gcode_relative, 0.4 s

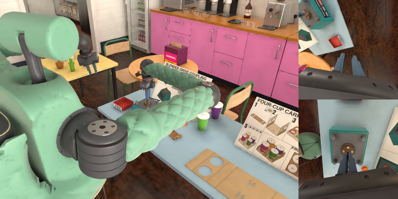R 779 207 181, 0 0 -100, 98 19 -1, 4. L 568 454 361, 28 12 -95, -72 68 -13, 24. Base. Camera -211 -656 946, 65 56 -51, 65 -76 -1

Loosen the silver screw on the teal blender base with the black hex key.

T1 G91 G1 X3.2 Y2.7 Z0.2 A0.0 B0.0 C47.5 S0.0
T2 G91 G1 X0.3 Y0.1 Z-0.2
